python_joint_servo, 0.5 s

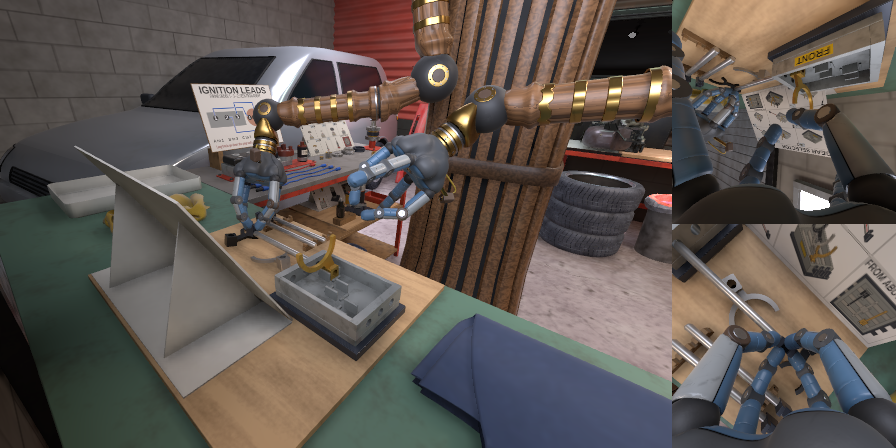R joints 79 -19 -18 101 25 -80 32, 402 -427 72, 47 20 -86, -7 -96 -26, 25, tips 0 -21 178, 15 0 175, -1 24 178, -11 0 176. L joints 59 35 -147 111 -27 -49 23, 381 -138 182, 53 -57 -63, 15 79 -59, 16, tips 0 18 178, 146 0 157, 0 -18 179, -146 0 157. Torso joints 650. Base. Camera 876 114 395, -77 -48 -42, -54 84 3
right.servo_j([1.379, -0.337, -0.308, 1.755, 0.441, -1.401, 0.553])
right.gripper.move(0.025)
right.move_thumb(0.000, -0.021, 0.178)
right.move_index(0.015, 0.000, 0.175)
right.move_middle(-0.001, 0.024, 0.178)
right.move_ring(-0.011, 0.000, 0.176)
left.servo_j([1.030, 0.609, -2.566, 1.940, -0.467, -0.855, 0.403])
left.gripper.move(0.016)
left.move_thumb(0.000, 0.018, 0.178)
left.move_index(0.146, 0.000, 0.157)
left.move_middle(0.000, -0.018, 0.179)
left.move_ring(-0.146, 0.000, 0.157)
torso.move(0.650)
base.move(0.000, 0.000, 0.000)

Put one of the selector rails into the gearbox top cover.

right.servo_j([1.376, -0.346, -0.309, 1.761, 0.445, -1.403, 0.557])
right.gripper.move(0.010)
right.move_thumb(-0.001, 0.003, 0.162)
right.move_index(0.001, 0.006, 0.167)
right.move_middle(-0.004, -0.012, 0.153)
right.move_ring(0.013, -0.001, 0.160)
left.move_index(0.145, 0.000, 0.158)
left.move_middle(0.000, -0.018, 0.178)
left.move_ring(-0.147, 0.000, 0.157)
